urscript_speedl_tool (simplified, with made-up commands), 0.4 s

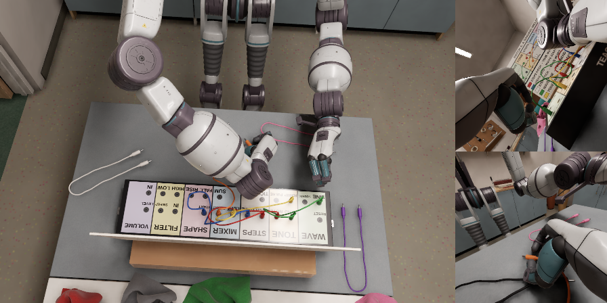R 106 1186 592, -35 79 51, 81 -2 59, 12, tips 24 35 133, 26 81 136, 9 54 93. L 313 1072 404, 21 56 -80, 44 68 59, 0, tips 24 -46 133, 27 -71 135, 9 -54 93. Base. Camera 1194, 2 90 43, 100 -3 0

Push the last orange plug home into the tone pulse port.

right: speedl(in_tool([-0.014, -0.002, 0.038, 0.01, 0.00, 0.00]), a=5)
right: rq_move(229)
right: set_thumb([0.000, 0.000, 0.000])
right: set_index([0.000, 0.000, 0.000])
right: set_middle([0.000, 0.000, 0.000])
left: speedl(in_tool([0.000, 0.000, 0.000, 0.00, 0.00, 0.00]), a=5)
left: rq_move(255)
left: set_thumb([0.000, 0.000, 0.000])
left: set_index([0.000, 0.000, 0.000])
left: set_middle([0.000, 0.000, 0.000])
set_base([0.000, 0.000, 0.000])
